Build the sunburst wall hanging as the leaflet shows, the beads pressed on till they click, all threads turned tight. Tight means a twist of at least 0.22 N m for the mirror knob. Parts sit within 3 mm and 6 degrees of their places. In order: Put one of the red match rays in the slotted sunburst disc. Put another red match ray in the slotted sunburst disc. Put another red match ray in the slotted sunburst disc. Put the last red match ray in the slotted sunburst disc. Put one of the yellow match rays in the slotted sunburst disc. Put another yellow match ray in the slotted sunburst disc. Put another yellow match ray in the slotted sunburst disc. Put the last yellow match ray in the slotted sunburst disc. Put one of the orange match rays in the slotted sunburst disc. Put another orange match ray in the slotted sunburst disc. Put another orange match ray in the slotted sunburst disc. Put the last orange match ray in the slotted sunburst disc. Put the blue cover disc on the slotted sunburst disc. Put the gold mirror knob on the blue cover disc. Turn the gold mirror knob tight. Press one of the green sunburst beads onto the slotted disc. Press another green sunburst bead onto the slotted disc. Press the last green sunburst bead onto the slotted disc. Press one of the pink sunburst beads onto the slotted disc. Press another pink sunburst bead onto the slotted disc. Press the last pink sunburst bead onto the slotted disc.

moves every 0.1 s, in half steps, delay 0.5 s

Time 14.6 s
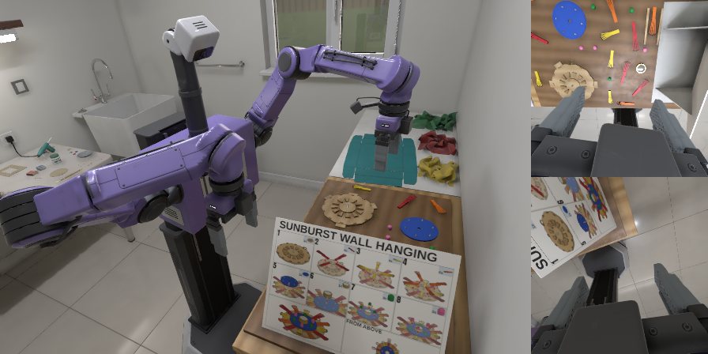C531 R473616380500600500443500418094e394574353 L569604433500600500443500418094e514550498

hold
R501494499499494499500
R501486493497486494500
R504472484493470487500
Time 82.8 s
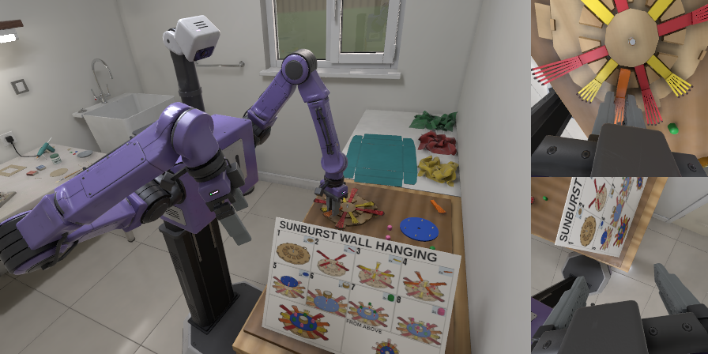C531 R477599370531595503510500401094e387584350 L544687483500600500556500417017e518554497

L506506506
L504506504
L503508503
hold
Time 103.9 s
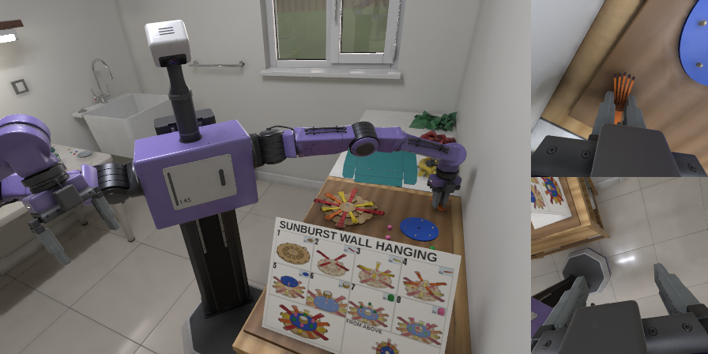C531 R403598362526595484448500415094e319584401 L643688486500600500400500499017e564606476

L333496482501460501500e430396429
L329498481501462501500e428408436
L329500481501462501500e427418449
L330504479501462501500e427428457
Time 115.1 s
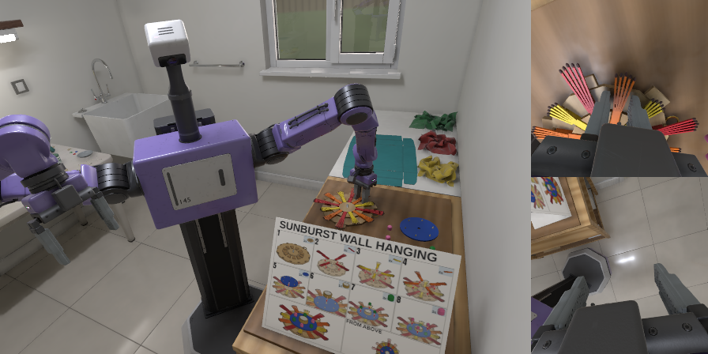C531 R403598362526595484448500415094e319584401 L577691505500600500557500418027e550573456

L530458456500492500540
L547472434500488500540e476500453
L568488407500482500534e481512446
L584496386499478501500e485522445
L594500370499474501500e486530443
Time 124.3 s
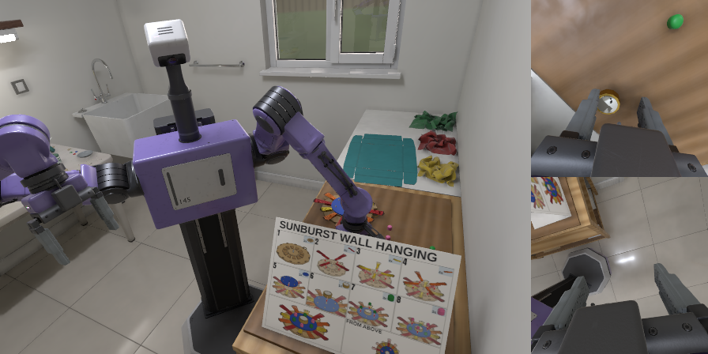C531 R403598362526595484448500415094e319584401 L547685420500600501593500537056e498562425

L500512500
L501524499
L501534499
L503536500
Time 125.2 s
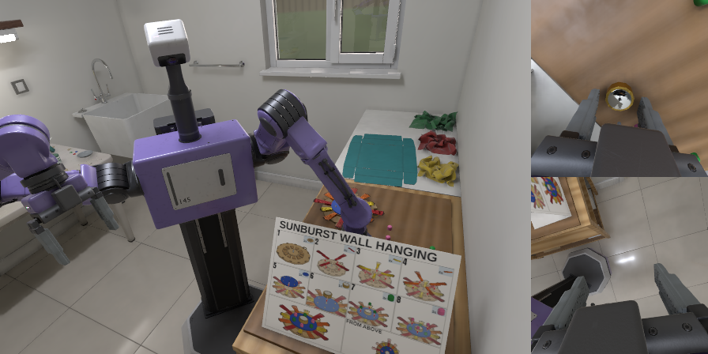C531 R403598362526595484448500415094e319584401 L546690415500600500593500536056e502565423

L500504500500500500490
L500504500500500500490
hold
hold
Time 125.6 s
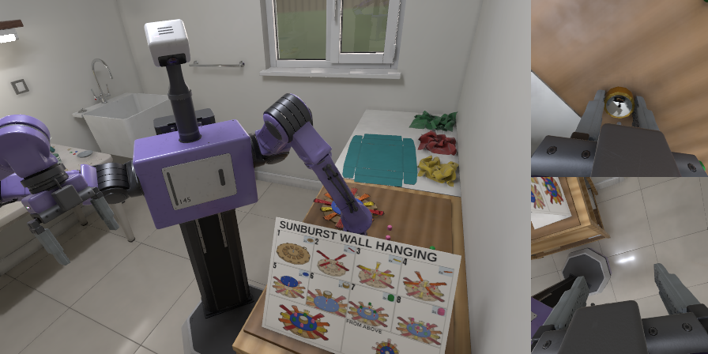C531 R403598362526595484448500415094e319584401 L546693415500600500593500536041e504566422

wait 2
L500490500
L500474503500498500500
L501448513500492500500
L503432528500484500500
L508436557501468499500
L515456586500452500500
L523476623501432501500
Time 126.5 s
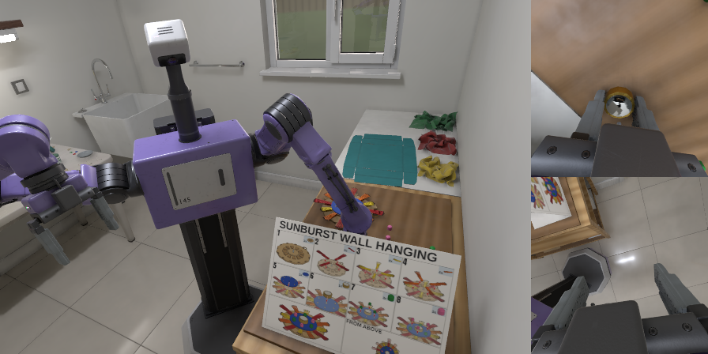C531 R403599362526595484448500415094e319584401 L546692415500600500593500536041e503565423

L527490650501416501500
L530498670501406501500e568484537
L530500678501402499500
L529500683501400499500
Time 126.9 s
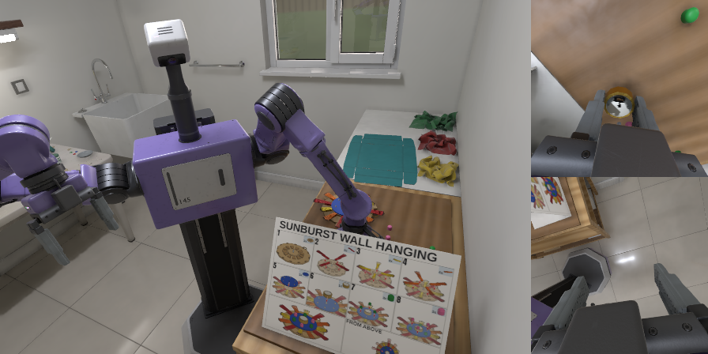C531 R402598362527595484448500415094e319584401 L547682422500600500588500548041e499559428

L529500683501400499500
L530500684503398500500
L530502681503400500500e599518554
L529506666503410500500
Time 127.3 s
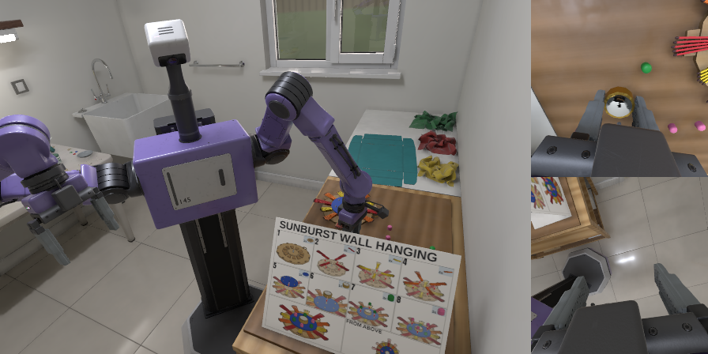C531 R403599362526595484448500415094e319584401 L552681446499600499557501582041e509555434

L523510643503422500500
L518514606503442500500
L512514575503460500500
L508510542503478500500
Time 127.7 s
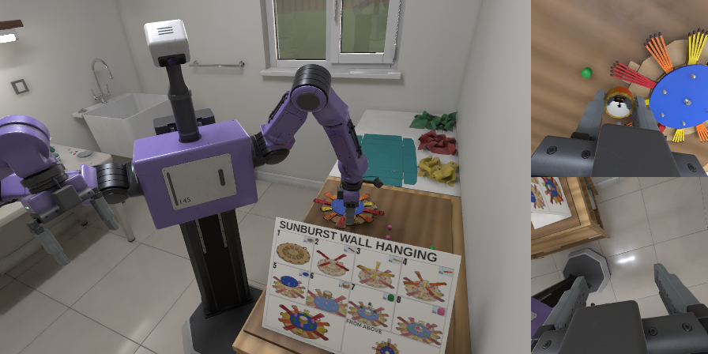C531 R403598362527595484448500415094e319584401 L557681473500600499507501600041e524555443

L504506521
L503502509501496499500
hold
hold
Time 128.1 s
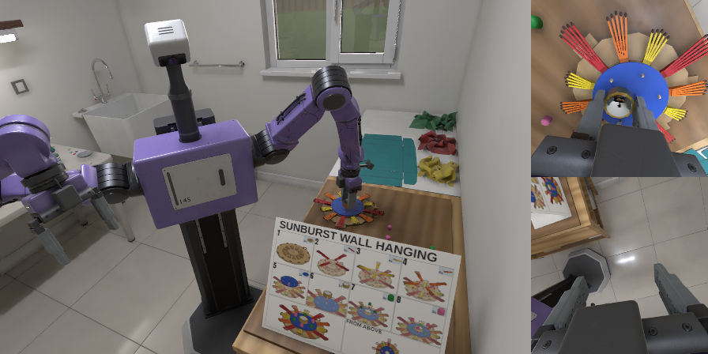C531 R403598362527595484448500415094e319584401 L560683492499600499472501596041e536559451

L500500500
hold
L499504499
L499508499
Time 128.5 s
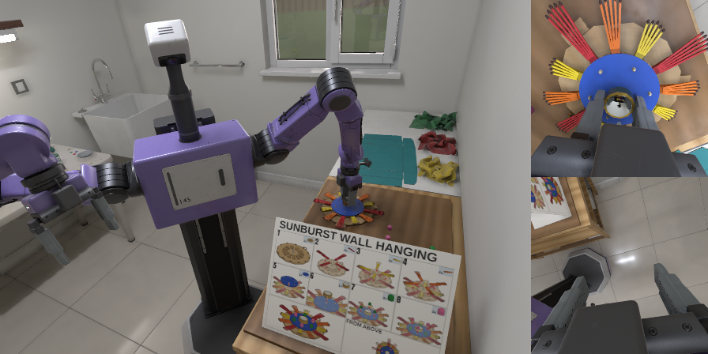C531 R403599362526595484448500415094e319584401 L561684494500600500467500594041e538560452

L500512500
L500512500
L500510500
L500508500
L500506500
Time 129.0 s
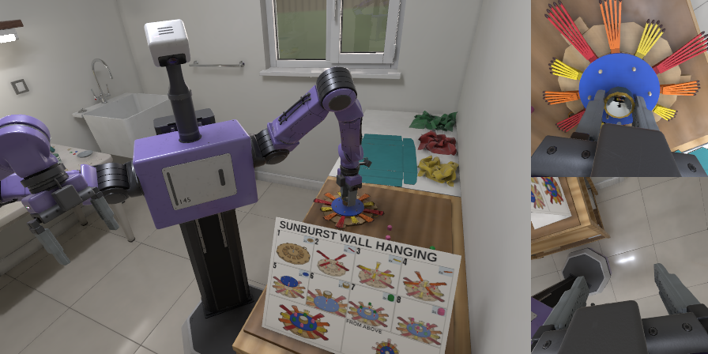C531 R403598362526595484448500415094e319584401 L561684494500600500467500594041e538560452

hold
hold
hold
L500502500501522501500
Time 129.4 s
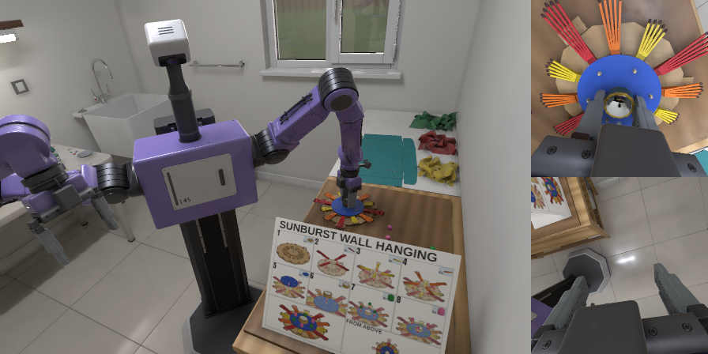C531 R403598362526595484448500415094e319584401 L561686494500600500467500594041e539561453

L500504500501550501500
L500504500501588501500e500496511
L500504500501618501500
L500504500501640501500e498490521
L500504500500650500500
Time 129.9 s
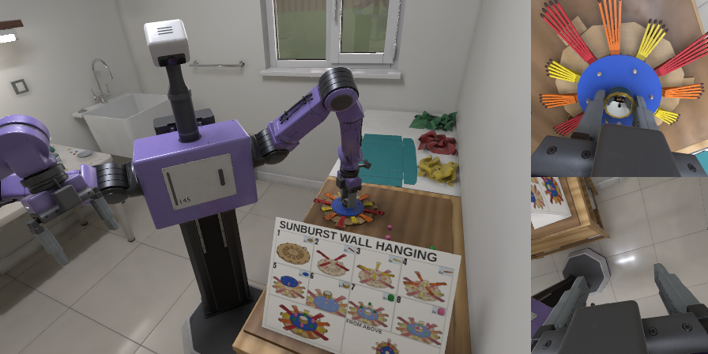C531 R403599362526595484448500415094e319584401 L561686494500600500467500595041e539561454

L500504500500654500500
L500504500500656500500e500484537
L500504500500656500500
L500504500500656500500
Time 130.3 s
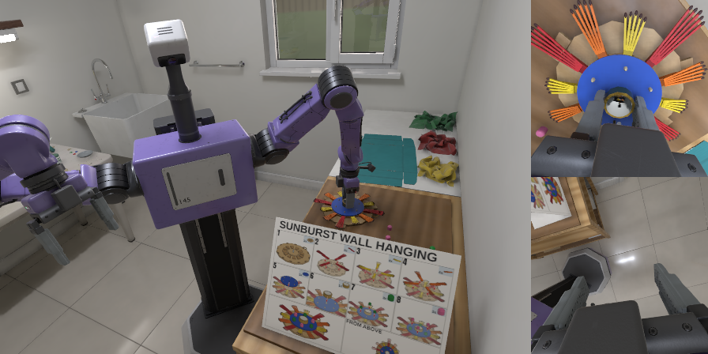C531 R402599362527595484448500415094e319584401 L561686494500600500511500599041e539560456

L500504500500656500500
L500504500500656500500e495486544
L500504500500656500500e496490535
L500504500500656500500e498496521
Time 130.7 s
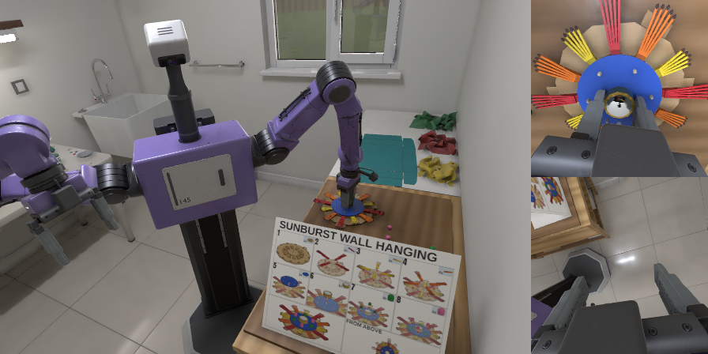C531 R403598362527595484448500415094e319584401 L561686494500600500579500561041e539557462

L500504500500656500500e501498516
L500504500500650500500e501500510
L500504500500626500500
L500504500500596500500e501502504
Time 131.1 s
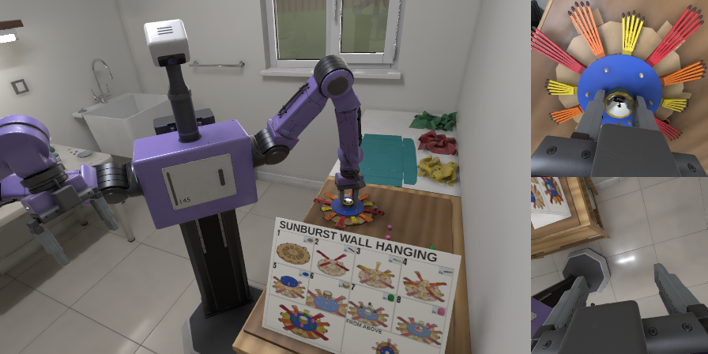C531 R403599362527595484448500415094e319584401 L561686494500600500599500483041e538555468

L500504500500572500500
L500504500500558500500e503502500
L500504500500554500500
L500504500500558500500e504502499
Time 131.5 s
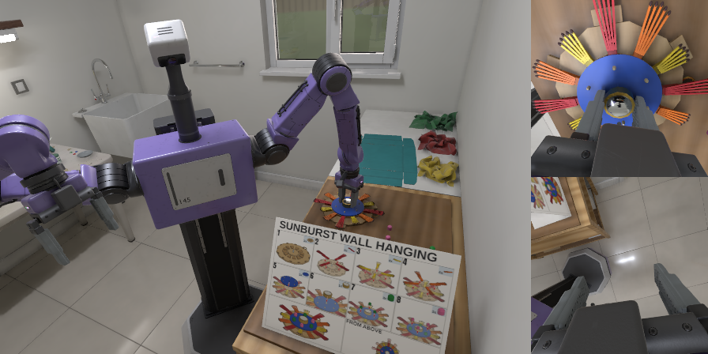C531 R403598362527595484448500415094e319584401 L561686494500600500556500417041e538554470

L500504500500584500500e503502503
L500504500501612501500e503502500
L500504500501636501500e503502503
L500504500501648501500e501500507
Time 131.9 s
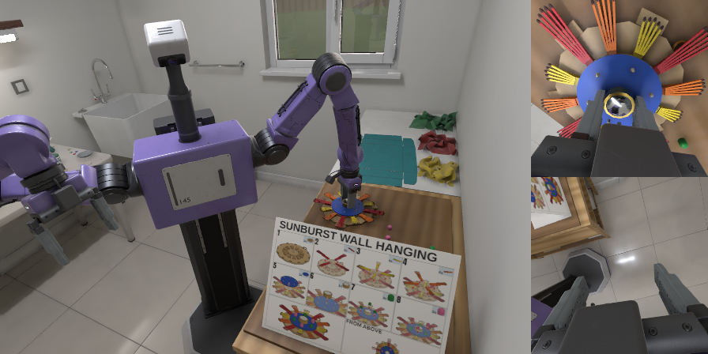C531 R403599362527595484448500415094e319584401 L561686494500600500523500403041e538554470

L500504500501654501500e503502506
L500504500501656501500e503502503
L500504500501656501500e501502504
L500504500501652501500
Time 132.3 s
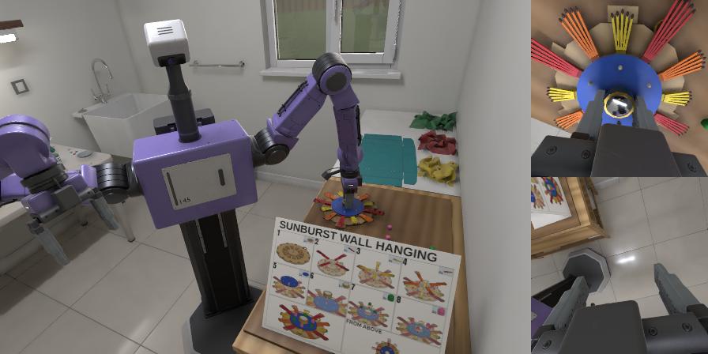C531 R403599362526595484448500415094e319584401 L561686494500600500475500403041e538554470

L500504500500634500500
L500504500499608501500e498496530
L500504500499570501500
hold
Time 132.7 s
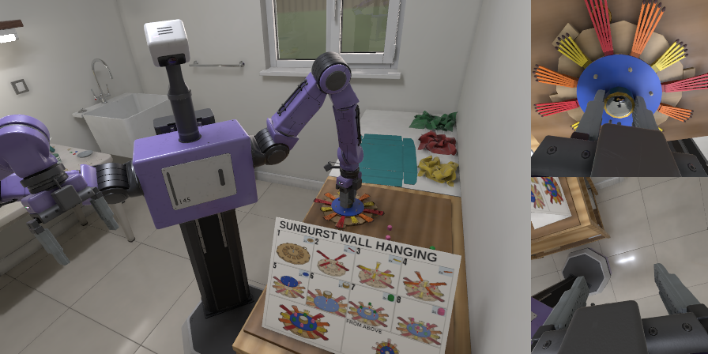C531 R403598362527595484448500415094e319584401 L561686494500600500419500442041e538554471

hold
hold
hold
hold
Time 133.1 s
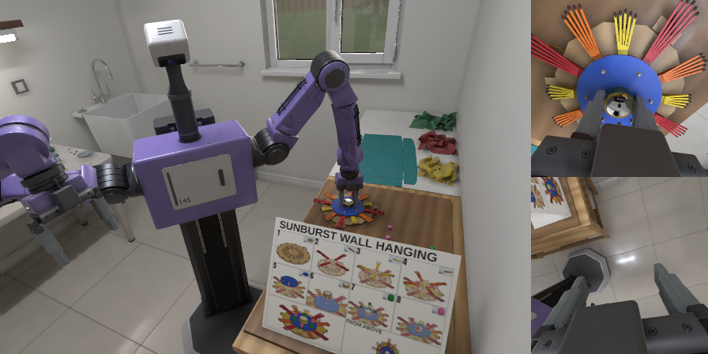C531 R403599362527595484448500415094e319584401 L561686494500600500401500511041e537553474

L500500500500500500500
hold
hold
hold
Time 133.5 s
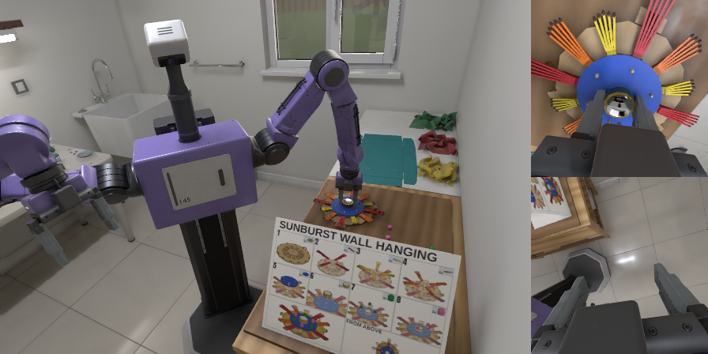C531 R402598362527595484448500415094e319584401 L561686494500600500404500526041e537553475

L500502500500478500510
L500502500500450500507
L500502500500408500500
L500502500500374500500
L500500500500352500500e510518442
L501500499500342500500
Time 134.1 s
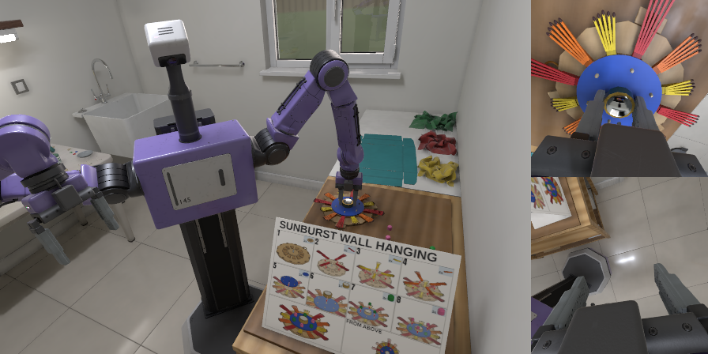C531 R403598362526595484448500415094e319584401 L561686494500600500404500526043e537553475

L501500499500338500500
L501500499500338500500
L500500500499336499500e506522449
L501500501499336499500
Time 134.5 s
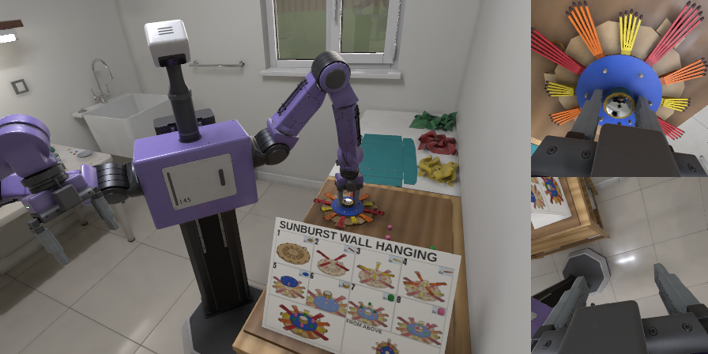C531 R403598362526595484448500415094e319584401 L560687494500600500402500479048e538555470

L499500501500336500500
L500500500500336500500
L500500500500336500500
L500500500500336500500e502516470
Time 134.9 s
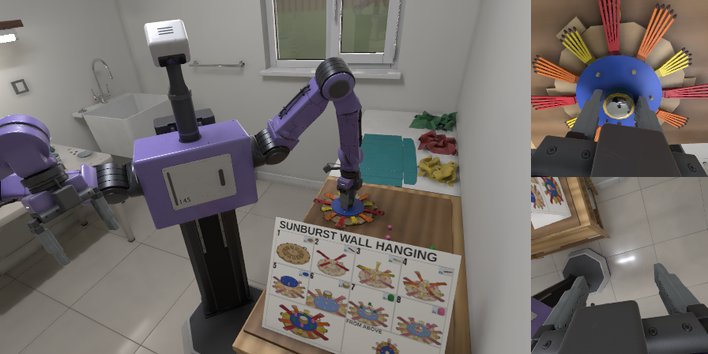C531 R403598362526595484448500415094e319584401 L561687494500600500451500413048e539558461

L500500500500336500500
L500500500500336500500
L500500500500336500500e502512479
L500500500501336499500
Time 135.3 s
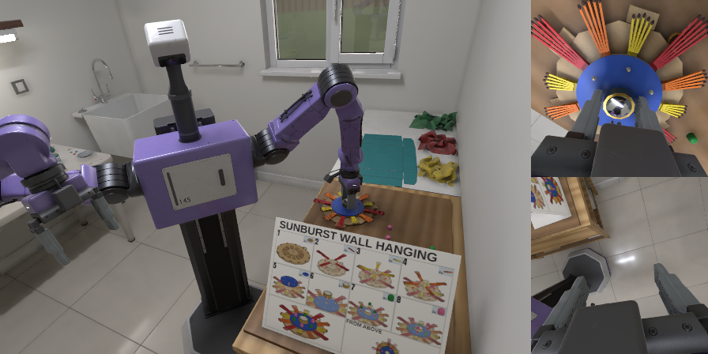C531 R403598362526595484448500415094e319584401 L561687494500600500525500403048e539560456

L500500500501336499500
L500500500501336499500e500508486
L500500500500336500500
L500500500500336500500
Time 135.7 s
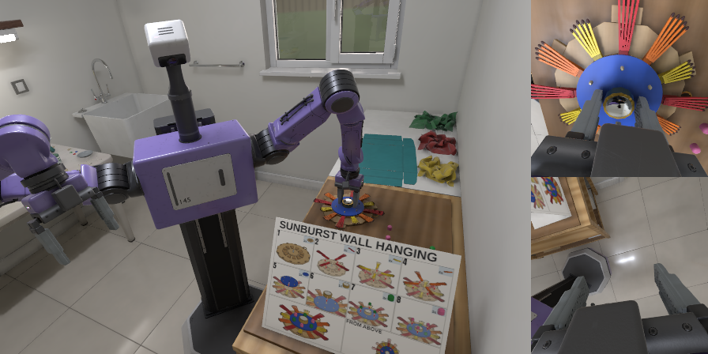C531 R403598362526595484448500415094e319584401 L561687494500600500590500457048e540562452

L500500500499336499500e500506492
L500500500501340499500
L500498500501360499500
L500498500500388500460
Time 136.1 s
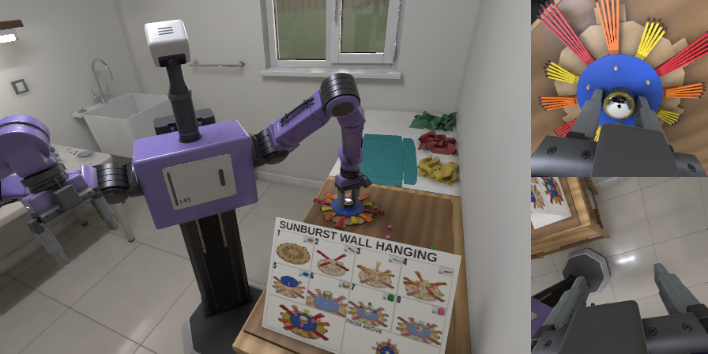C531 R403598362526595484448500415094e319584401 L561687494500600500591500541048e540564450

L500500500500426500460
L500500500500458500460
L500500500500480500490
L500500500500492500490
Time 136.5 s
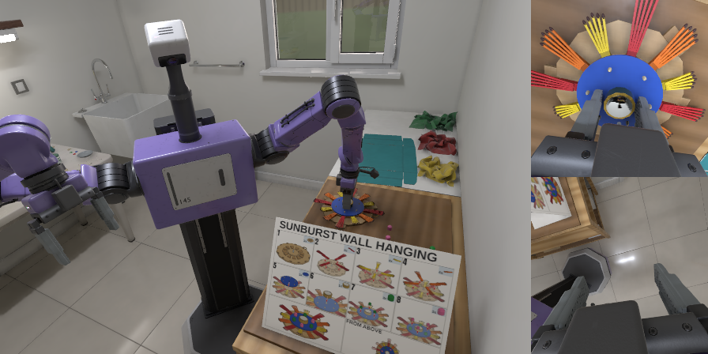C531 R403598362526595484448500415094e319584401 L561687494500600500518500598048e540565448

L500500500500498500490
hold
L500500500500500500500
hold
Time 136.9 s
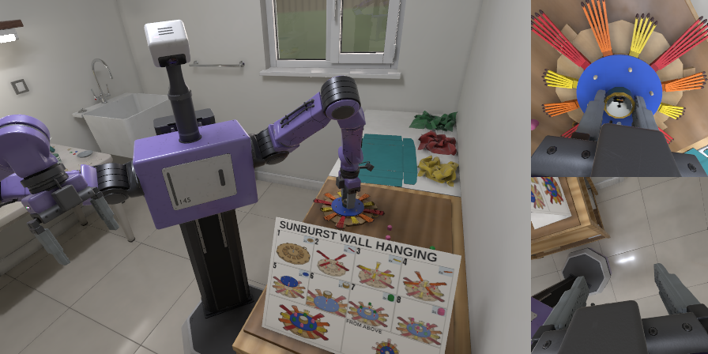C531 R403598362526595484448500415094e319584401 L561687494500600500477500597040e540565448

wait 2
L500500500500524500500e501504496
L500500500500552500500
L500500500500594500500
L500500500500626500500e501498504
L501500501500648500500
L501500501500652500500
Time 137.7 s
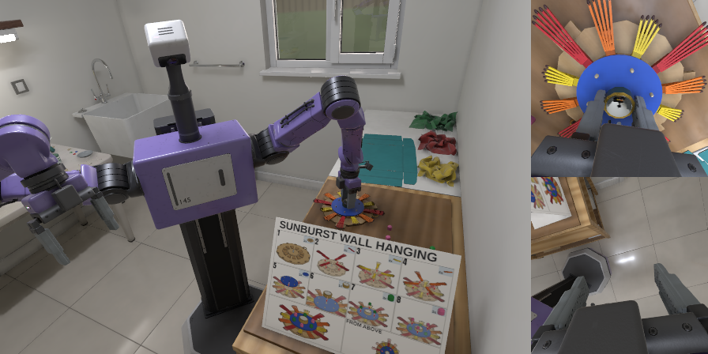C531 R403598362526595484448500415094e319584401 L561687494500600500476500597040e540565448

L501500501500630500500e501498507
L501500501500600500500
L501500501500574500500
L500500500500562500500
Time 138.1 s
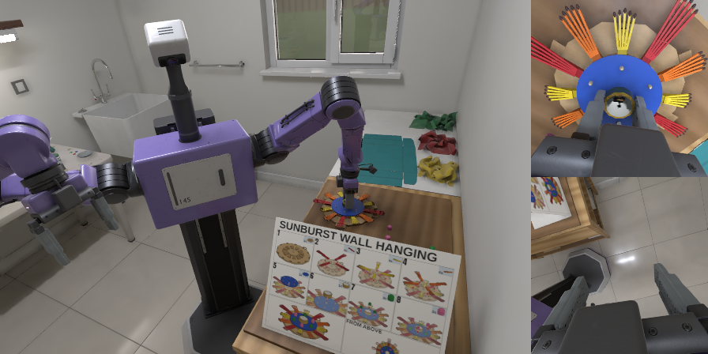C531 R403598362526595484448500415094e319584401 L561687494500600500523500597040e540565448

L500500500500556500500
L500500500500560500500
L500500500500586500500e500498506
L500500500500618500500
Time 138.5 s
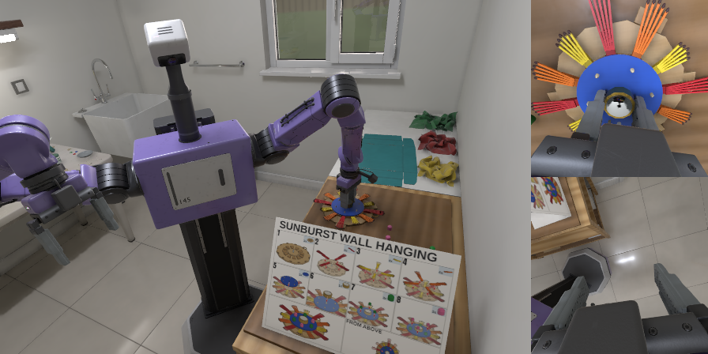C531 R403599362526595484448500415094e319584401 L561687494500600500579500562040e540564449

L500500500500644500500
L500500500501658501500e498492516
L500500500501662501500e498492516
L500500500501664501500
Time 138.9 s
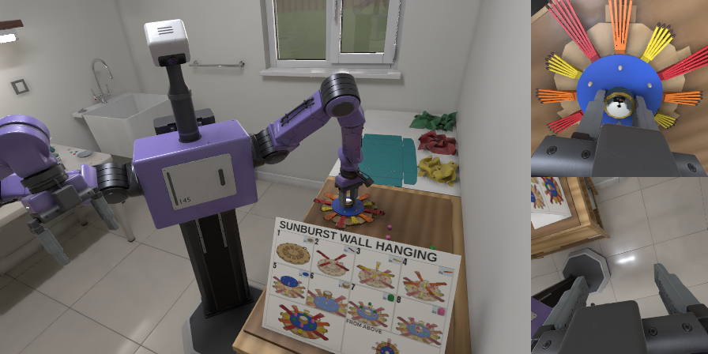C531 R403598362526595484448500415094e319584401 L561687494500600500594500534040e540563450

L500500500501664501500e500490520
L500500500501666501500
L500502500501666501500e498488524
L500502500501664501500
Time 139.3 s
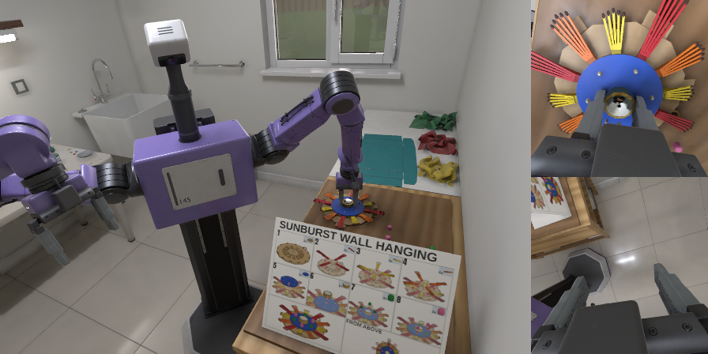C531 R403598362526595484448500415094e319584401 L561687494500600500593500462040e540562452

L500502500500664500500e497486531
L500500500501658501500
L500500500501632501500
L500500500500602500500
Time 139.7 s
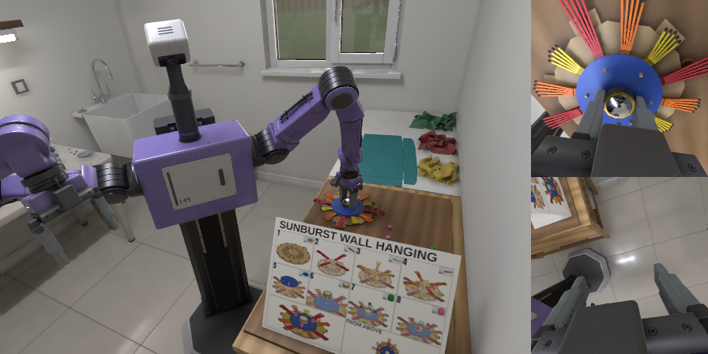C531 R403598362526595484448500415094e319584401 L561687494500600500531500405040e540560457

L500500500500576500500
L500500500500562500500
L500500500500556500500
L500500500500560500500
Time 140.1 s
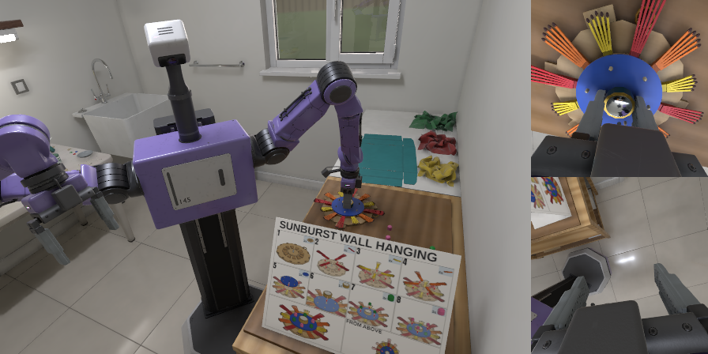C531 R403598362526595484448500415094e319584401 L561687494500600500457500410040e539558460

L500500500500586500500e497492525
L500500500500614500500
L500500500500620500500
L500500500500606500500
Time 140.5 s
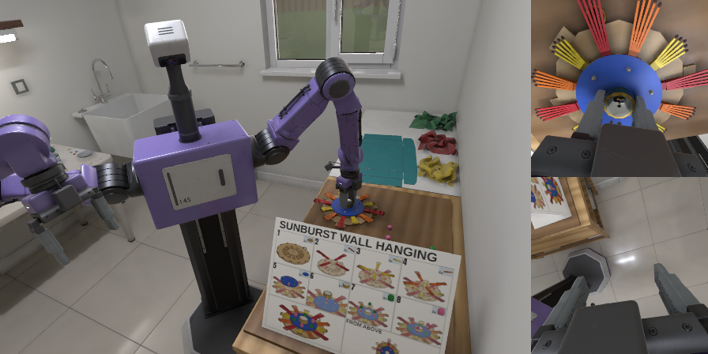C531 R403598362526595484448500415094e319584401 L561687495500600500417500444040e539556465

L500500500500570500500
L500500500500538500500
hold
hold
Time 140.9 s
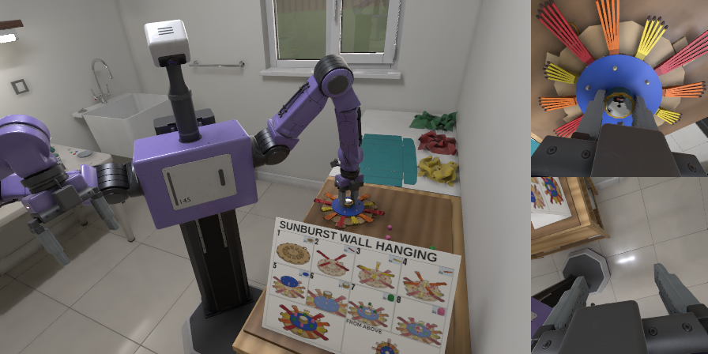C531 R403598362526595484448500415094e319584401 L561687495500600500401500487040e538555470

hold
hold
L500500500500476500510
L500500500500448500508e503506477
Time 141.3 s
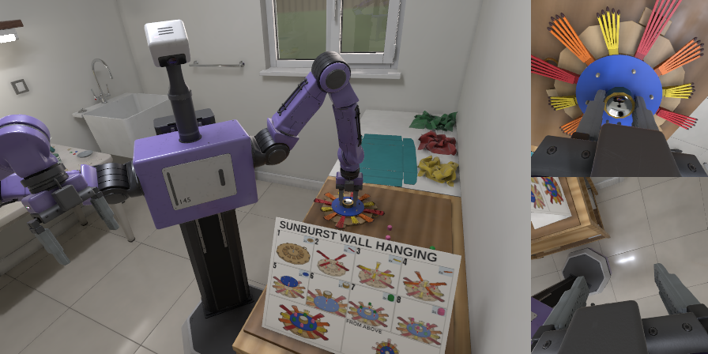C531 R403598362526595484448500415094e319584401 L561687495500600500403500525040e538554474

L500500500500408500500
L500500497500376500500
L501500499500352500500e507516445
L500500500500342500500
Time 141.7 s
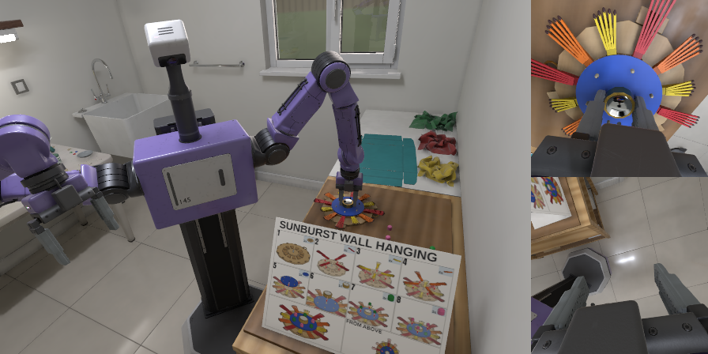C531 R403598362526595484448500415094e319584401 L561687495500600500403500524049e538554474

L500500500500338500500
L500500500500338500500e507520448
L500500500500336500500
L500500500501336499500
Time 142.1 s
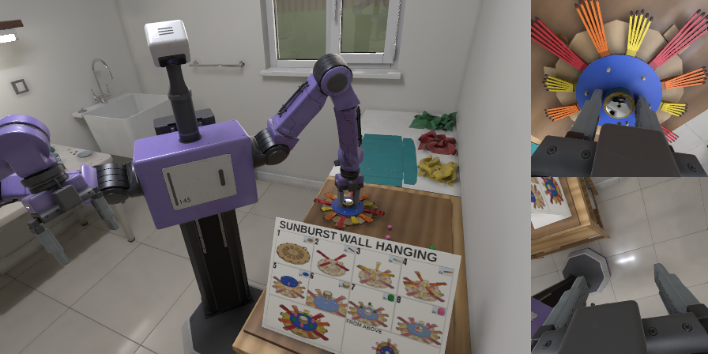C531 R403598362526595484448500415094e319584401 L561687494500600500405500469048e538556468

L500500500501336499500e503518463
L500500500500336500500
L500500500500336500500
L501500501500336500500e502516473
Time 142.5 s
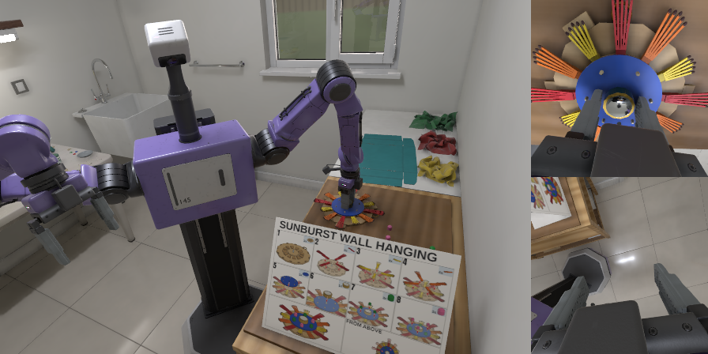C531 R403598362526595484448500415094e319584401 L561687494500600500462500408048e539559459

L500500500500336500500
L500500500500336500500
L500500500499336499500e500510483
L500500500501336499500
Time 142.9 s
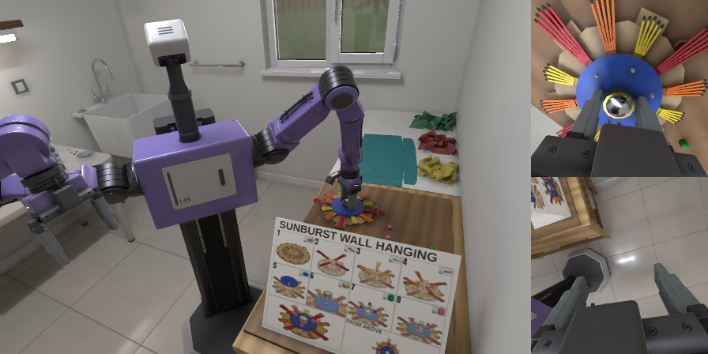C531 R403598362526595484448500415094e319584401 L561687494500600500536500407048e540561455

L500500500501336499500
L500500500500336500500
L500500500500336500500e501506490
L500498500500336500500
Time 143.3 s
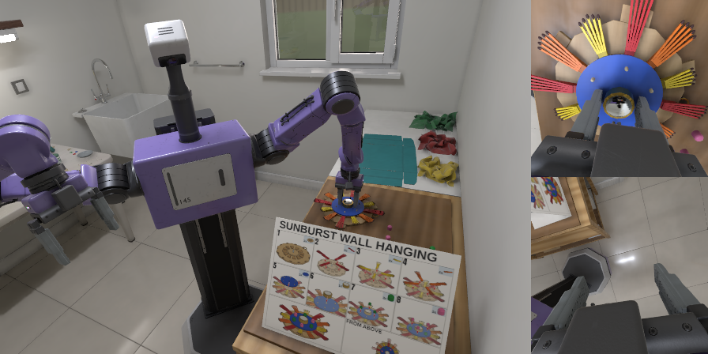C531 R403599362526595484448500415094e319584401 L561687494500600500598500478048e540563451

L500498500500336500500
L500500500501340499500e500506492
L500500500501360499500
L500500500501386499460
